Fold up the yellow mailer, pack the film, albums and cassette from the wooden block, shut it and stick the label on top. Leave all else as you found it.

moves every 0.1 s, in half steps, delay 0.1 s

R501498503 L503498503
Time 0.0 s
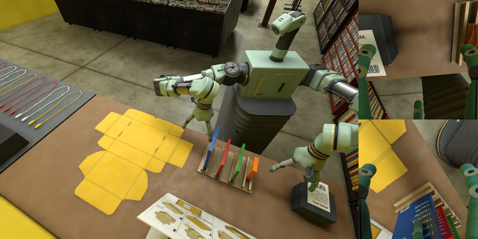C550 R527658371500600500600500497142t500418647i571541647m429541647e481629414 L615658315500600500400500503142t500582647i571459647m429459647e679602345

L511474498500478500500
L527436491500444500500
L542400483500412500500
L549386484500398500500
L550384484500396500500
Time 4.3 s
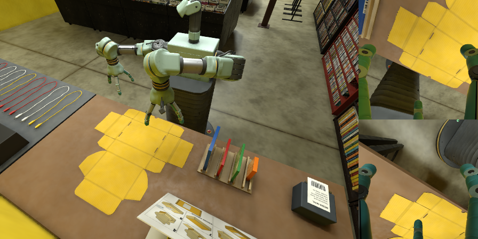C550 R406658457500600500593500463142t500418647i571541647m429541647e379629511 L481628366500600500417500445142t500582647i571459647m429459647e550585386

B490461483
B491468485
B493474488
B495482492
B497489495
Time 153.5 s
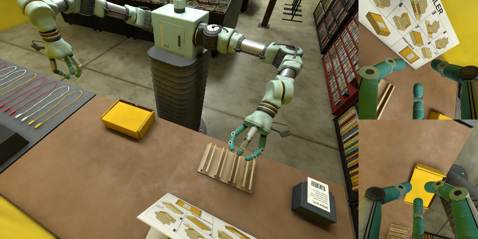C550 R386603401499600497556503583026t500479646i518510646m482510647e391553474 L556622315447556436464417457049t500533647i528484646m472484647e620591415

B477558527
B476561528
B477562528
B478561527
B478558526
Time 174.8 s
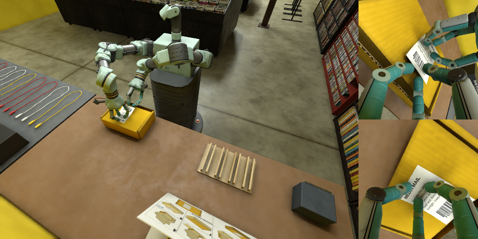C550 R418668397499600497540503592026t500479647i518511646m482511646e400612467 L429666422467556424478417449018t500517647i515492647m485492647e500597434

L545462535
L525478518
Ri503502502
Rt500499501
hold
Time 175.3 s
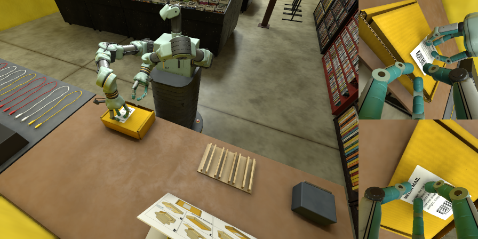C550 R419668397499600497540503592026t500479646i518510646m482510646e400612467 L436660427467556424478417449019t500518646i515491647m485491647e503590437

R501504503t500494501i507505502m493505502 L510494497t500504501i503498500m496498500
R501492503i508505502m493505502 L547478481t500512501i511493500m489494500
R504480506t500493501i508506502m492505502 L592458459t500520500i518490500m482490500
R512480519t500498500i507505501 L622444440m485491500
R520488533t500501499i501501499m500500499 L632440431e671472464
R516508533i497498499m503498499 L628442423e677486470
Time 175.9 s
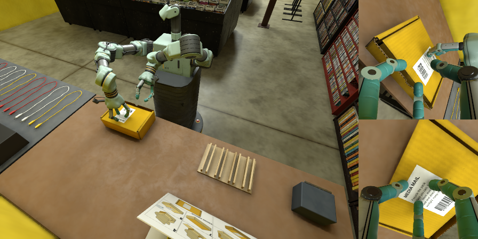C550 R419667398499600497540503592042t500472647i525515648m475515648e400610468 L448655421467556424478417449052t500535647i529483647m471484647e517586432

R507522522 L622446415e682500479
R501522509t500501500i497497499m502498499 L616448408e682516485
L611454411e670526496
R501494503m501499500 L578466439
R502482505 L539482469
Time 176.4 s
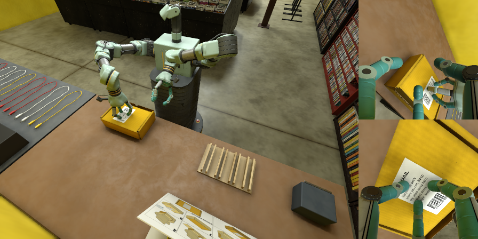C550 R421669402499600497540503592036t500474646i523513646m477513646e396611470 L475643403467556424478417449060t500538646i533481647m467481647e557586428

R511480528 L506494494
R518490551
R518510551
R511522529
R505522510
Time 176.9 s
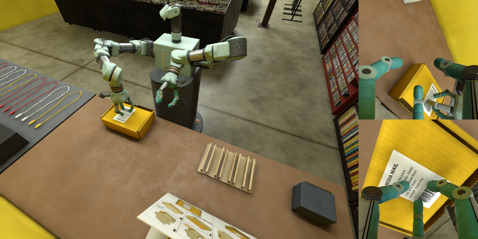C550 R423667408499600497540503592035t500475647i522512646m478513647e393609473 L479642398467556424478417449060t500538646i533481647m467481647e564587429

R501510503
R499494502
R501482504
R507482517m499501500
R512490530
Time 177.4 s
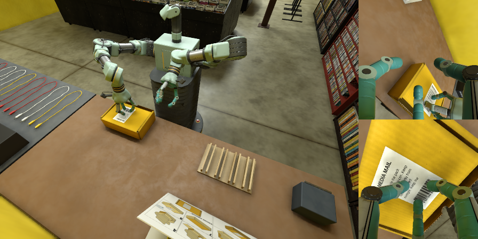C550 R424668409499600497540503592035t500475647i522512646m478512647e392609474 L479642398467556424478417449060t500538646i533481647m467481647e564587429

R512508532
R508520520
R504520508
R501512503
hold
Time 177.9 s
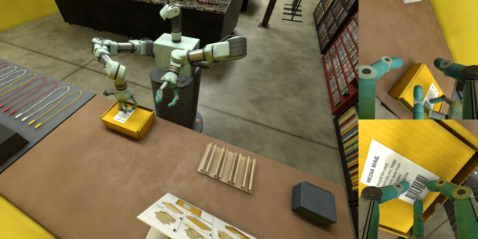C550 R426669414499600497540503592035t500475646i522512646m478513646e389609476 L479641399467556424478417449060t500538646i533481647m467481647e564587429

Ri500501501
Rm500500501
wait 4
Ri500502501 L497498501
hold
Rt500500501
hold
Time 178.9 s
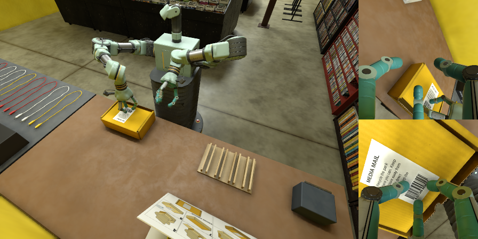C550 R426669414499600497540503592035t500475646i522512646m478513646e389609476 L479642399467556424478417449060t500538646i533481647m467481647e564587429

hold
Rm499500501
R499506502i499502501
R494478504
R486446510t500496500i503505501m496502501
R460424524t500487499i511508500m488507500
R431422543t500480499i518509499m483510499
R407430556t500476500i522510499m479512499
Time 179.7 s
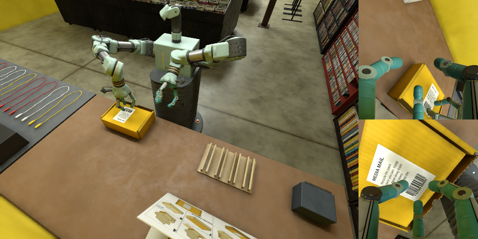C550 R423662415499600497540503592043t500471647i524516647m475514648e389605478 L479642398467556424478417449060t500538646i533481647m467481647e564587429

R396436558m485509499
R396438558t500491500
R396440558
R398440559i501501500
R403442556
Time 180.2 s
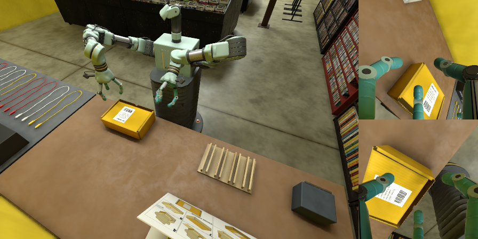C550 R401648427499600497540503592089t500447647i546526647m455526646e379598495 L479642398467556424478417449060t500538646i533481647m467481647e564587429

R434460540
R467478520
R494494506
hold
hold
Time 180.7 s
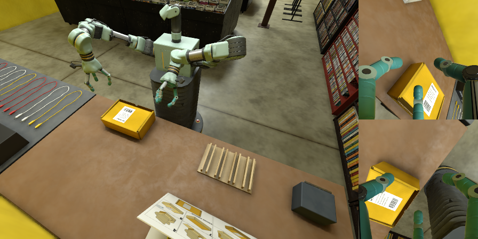C550 R388641434499600497540503592090t500447647i546526647m454526646e375595504 L479642399467556424478417449060t500538646i533481647m467481647e564587429

hold
hold
hold
R504496499
hold
hold
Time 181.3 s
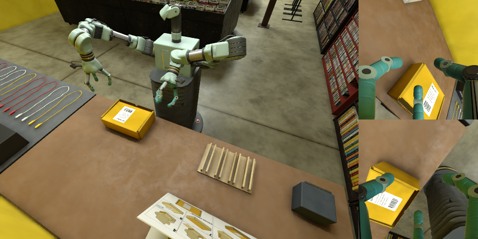C550 R388641434499600497540503592090t500447647i546526647m454526646e375595504 L479642399467556424478417449060t500538646i533481647m467481647e564587429

R501498503
hold
hold
hold
hold
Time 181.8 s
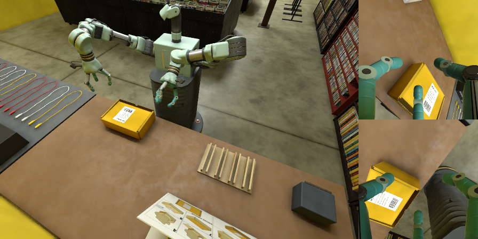C550 R388641434499600497540503592090t500447647i546526647m454526646e375595504 L479642399467556424478417449060t500538646i533481647m467481647e564587429

hold
hold
hold
hold
hold
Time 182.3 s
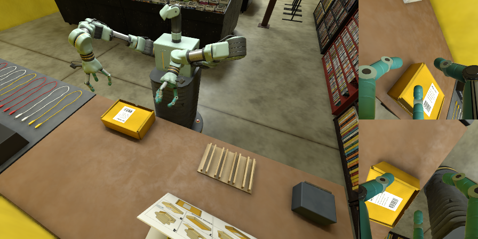C550 R388641434499600497540503592090t500447647i546526647m454526646e375595504 L479642398467556424478417449060t500538646i533481647m467481647e564587429

done
